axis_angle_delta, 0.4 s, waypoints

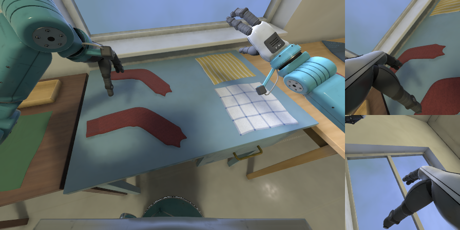R 637 -208 1042, 92 29 -26, 2 62 78, 96, tips 15 -12 123, 21 106 124, 4 106 125. L 535 189 950, 0 0 -100, -100 0 0, 96, tips 15 12 123, 21 -106 124, 4 -106 125. Base. Head 0 54. Camera 204 0 1211, 58 0 -81, 0 -100 0

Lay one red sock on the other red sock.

right position: -0.3 16.9 -8.9; rotation: 0.43 0.87 0.24 60.4; thumb: 0.0 0.0 0.0; index: 0.0 0.0 0.0; middle: 0.0 0.0 0.0
left position: 0.0 0.0 0.0; rotation: -0.97 0.19 -0.14 0.1
base: 0.0 0.0 0.0
head: 0.1 -0.1
